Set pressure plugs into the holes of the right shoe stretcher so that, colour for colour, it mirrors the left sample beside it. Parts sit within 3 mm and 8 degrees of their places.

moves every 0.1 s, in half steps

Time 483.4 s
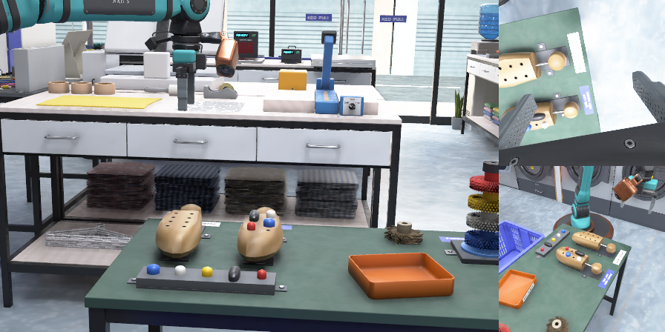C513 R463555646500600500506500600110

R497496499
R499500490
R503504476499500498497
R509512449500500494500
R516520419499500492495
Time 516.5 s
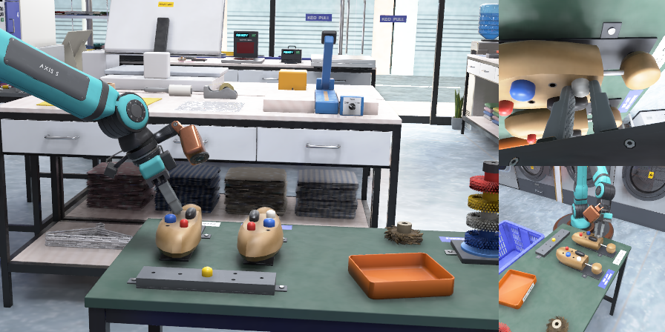C513 R462606606547588508483500599026

hold
hold
R497494499
R497484499
R496468499500500500527
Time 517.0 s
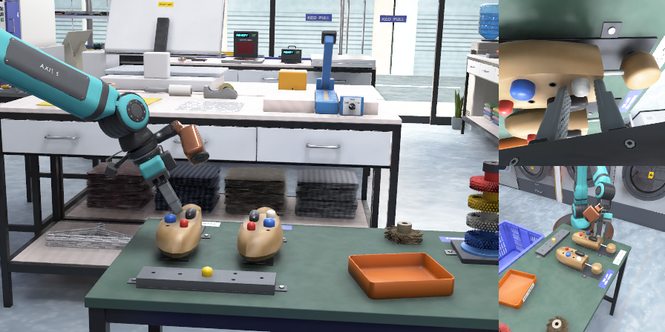C513 R462605606547588508483500599039

R491438497
R479414494500500500540
R458402492500500500540
R438406488500500500534
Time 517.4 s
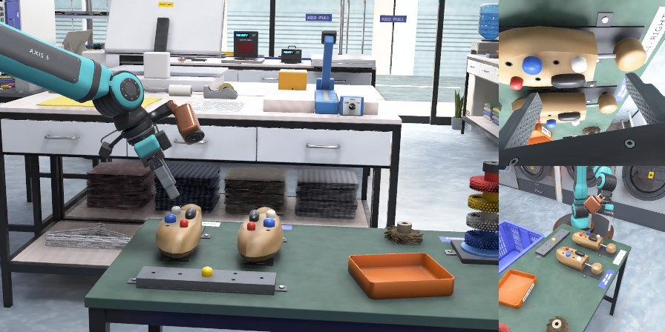C513 R458593606547588508483500599106

R433424488
R440444490
R458464492
R473478494
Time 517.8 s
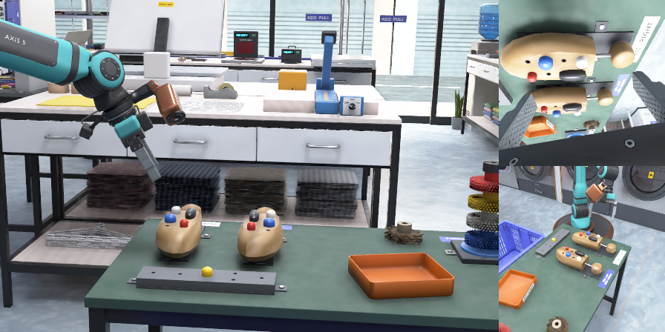C513 R450584604547588508483500599110

hold
hold
hold
hold
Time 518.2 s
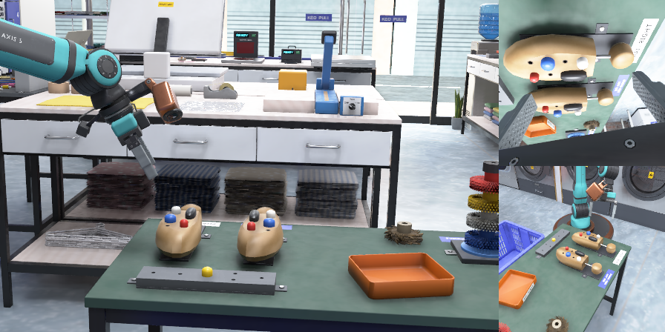C513 R449584604547588508483500599110

R497496499
hold
hold
hold
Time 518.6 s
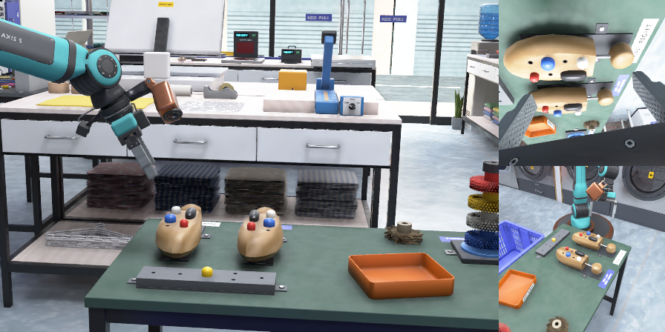C513 R449583604547588508483500599110

hold
hold
hold
hold
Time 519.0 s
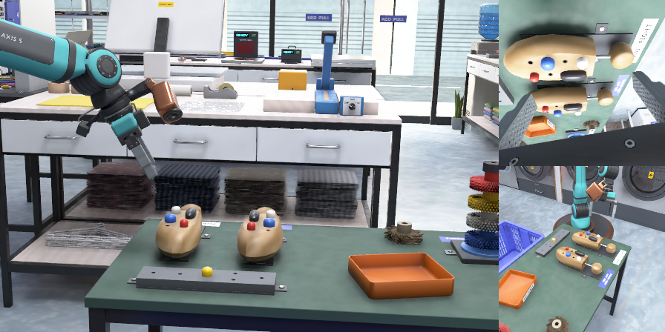C513 R449583604547588508483500599110

done
